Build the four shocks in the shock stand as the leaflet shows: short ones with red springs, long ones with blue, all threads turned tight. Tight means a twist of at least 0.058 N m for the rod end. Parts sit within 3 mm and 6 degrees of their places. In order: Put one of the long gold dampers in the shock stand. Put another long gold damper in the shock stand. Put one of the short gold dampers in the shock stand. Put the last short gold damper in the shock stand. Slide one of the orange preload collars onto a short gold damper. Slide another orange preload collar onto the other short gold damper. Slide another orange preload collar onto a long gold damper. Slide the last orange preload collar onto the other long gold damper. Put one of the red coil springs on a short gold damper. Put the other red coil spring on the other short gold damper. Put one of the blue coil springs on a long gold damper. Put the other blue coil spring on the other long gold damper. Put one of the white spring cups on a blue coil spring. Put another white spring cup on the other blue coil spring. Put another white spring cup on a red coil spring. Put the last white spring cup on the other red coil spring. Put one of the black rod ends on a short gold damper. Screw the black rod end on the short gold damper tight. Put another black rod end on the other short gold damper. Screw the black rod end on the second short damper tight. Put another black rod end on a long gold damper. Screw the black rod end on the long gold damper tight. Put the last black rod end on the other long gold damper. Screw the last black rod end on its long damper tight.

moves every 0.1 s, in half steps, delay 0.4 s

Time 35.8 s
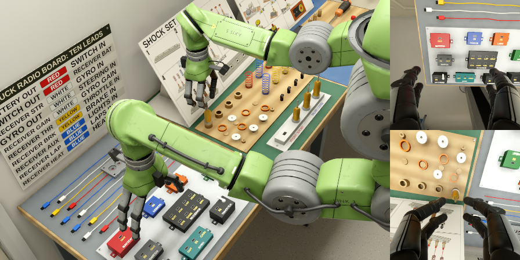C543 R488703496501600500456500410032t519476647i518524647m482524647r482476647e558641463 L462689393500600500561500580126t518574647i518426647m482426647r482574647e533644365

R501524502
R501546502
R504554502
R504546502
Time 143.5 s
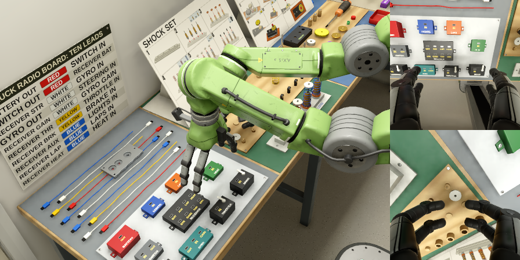C543 R511720483498599513402501479033t519476630i518525630m482525630r482475630e589649468 L494689421500600500561500579126t518574647i518426647m482426647r482574647e564648394

R503544501
R504536500
hold
R504500500
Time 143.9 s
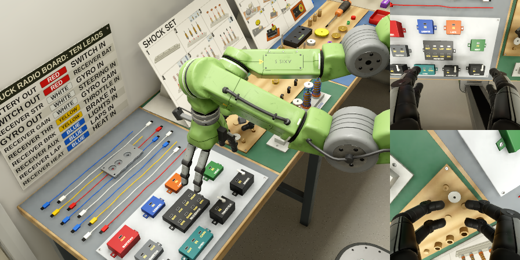C543 R511721483497599513402500479033t519476630i518525630m482525630r482475630e590650468 L494689421500600500561500579126t518574647i518426647m482426647r482574647e564648394

R504498500501500502500
R503498501
hold
Rt500505500i500497500m500498500r500503500
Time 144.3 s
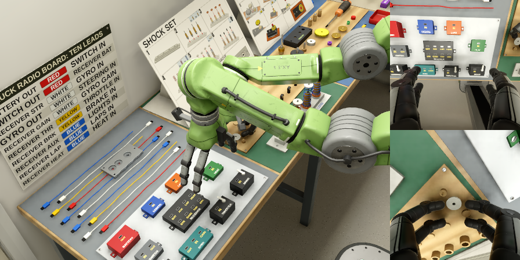C543 R511726483497599513402500479033t519476630i518525630m482525630r482475630e589651468 L494689421500600500561500579126t518574647i518426647m482426647r482574647e564648394

Rt500507500i500492500m500492500r500508500
Ri500490500m500490500r500510500
Ri500495500m500495500r500505500
Rt500497500i500501500m500495500r500505500
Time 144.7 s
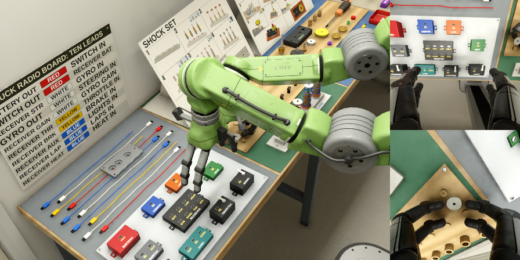C543 R511726483497599514402500479031t519477630i518524630m482525630r482476630e590652468 L494689421500600500561500579126t518574647i518426647m482426647r482574647e563648394

Rt500499499i500497498m500499499r500501499
Rt500501498i500494497m500496498r500504498
Rt500504499i500492498m500496498r500505498
Rt500504499m500496499
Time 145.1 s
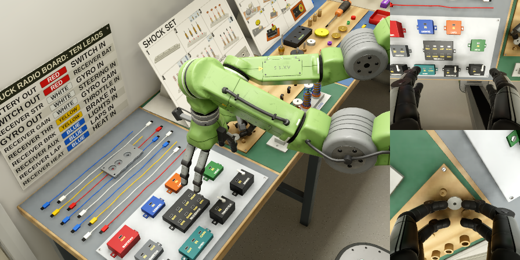C543 R511726483497599514402500479022t519481631i518519631m482517630r482484630e590652468 L494689421500600500561500579126t518574647i518426647m482426647r482574647e563648394

hold
Ri500494498
hold
hold
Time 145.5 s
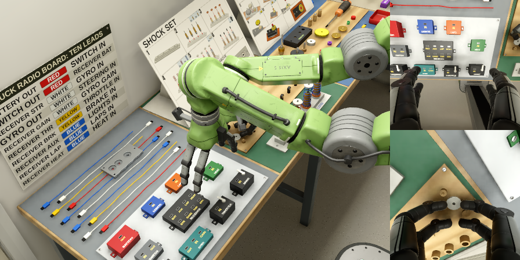C543 R511726483497599513402500479020t519480630i518516630m482512629r482488629e590651468 L494689421500600500561500579126t518574647i518426647m482426647r482574647e563648394

R503494501
R504484502
R503474501
R507464500
R524448502
R549432503500502500500
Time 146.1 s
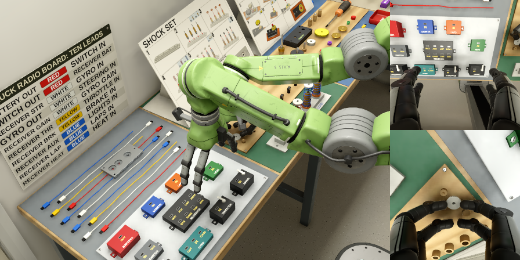C543 R511725483497599513402500479020t519480631i518516631m482511628r482490628e590652468 L494689421500600500561500579126t518574647i518426647m482426647r482574647e563648394

R579432506500506500500
R603438508499508498500
R614444510501508497500
R611446510501508497500
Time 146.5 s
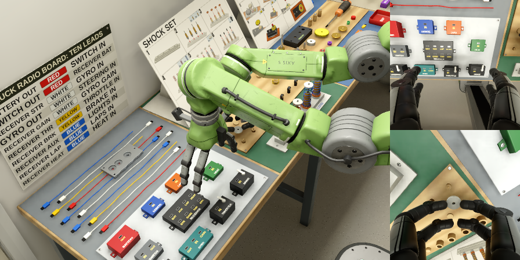C543 R515715484496599514402499479020t519480631i518516631m482511628r482490628e595655468 L494689421500600500561500579126t518574647i518426647m482426647r482574647e563648394

R596454507500508496500
R575464504500506496500
R543480502
R517494501501502497500
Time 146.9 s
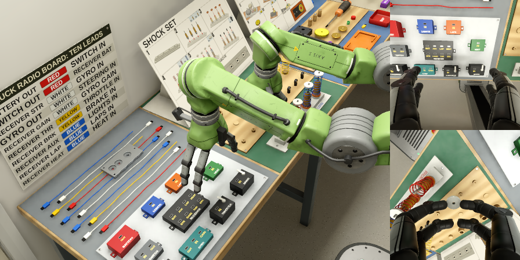C543 R537703486496599514401498484020t519480631i518516631m482511628r482490628e613662467 L494689421500600500561500579126t518574647i518426647m482426647r482574647e563648394

hold
hold
R502506485503500498500
R506512471
